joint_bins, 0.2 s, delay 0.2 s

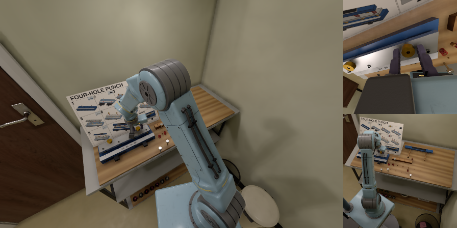R joints -33 32 3 106 -18 43 18, 487 286 85, 11 2 -99, 20 -98 1, 33. Torso joints 471. Head -12 45. Camera 19 169 641, 69 -14 -71, -20 -98 0

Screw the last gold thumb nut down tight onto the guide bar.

145 131 151 125 109 144 50 117 128 128 128
